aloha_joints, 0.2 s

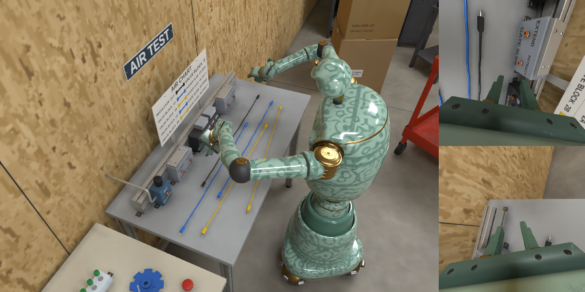R joints 105 71 -112 106 56 -76 -28, 573 -487 119, 62 -44 -65, -78 -37 -50, 35. L joints 104 33 -104 96 85 -76 -5, 617 148 124, 52 -3 -85, 84 -12 52, 35. Torso joints 305. Base. Camera 75 1181 1358, 28 -63 -72, -93 -35 -6
[1.816, 0.581, -1.807, 1.674, 1.492, -1.329, -0.086, 0.32, 1.828, 1.239, -1.963, 1.842, 0.982, -1.323, -0.485, 0.32, 0.305, 0.000, 0.000, 0.000]

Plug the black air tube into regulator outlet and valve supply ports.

[1.856, 0.480, -1.881, 1.543, 1.735, -1.546, -0.095, 0.32, 1.844, 1.096, -1.956, 1.754, 1.300, -1.582, -0.372, 0.32, 0.305, 0.000, 0.000, 0.000]
